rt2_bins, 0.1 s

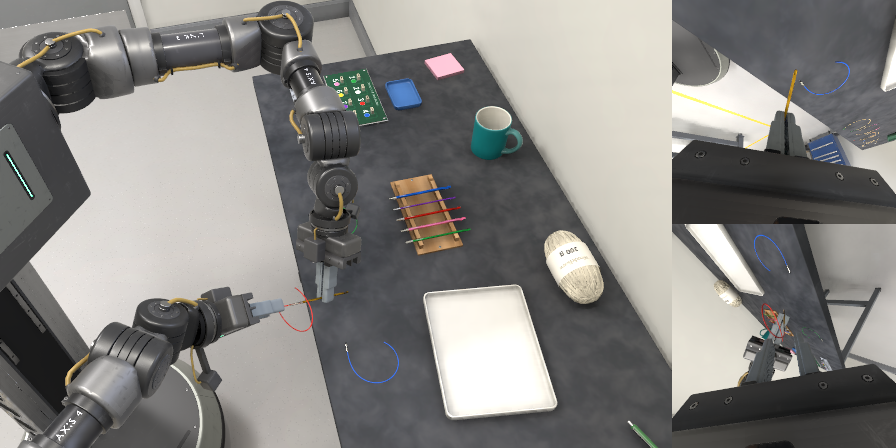R 498 135 176, 35 74 -57, -70 -20 -68, 28. L 544 240 103, 14 -49 -86, 93 -22 28, 2. Camera 857 -299 1081, -29 55 -78, 90 44 -3

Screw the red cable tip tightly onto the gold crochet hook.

0 131 133 123 122 116 135 190 128 128 128 128 128 128 254
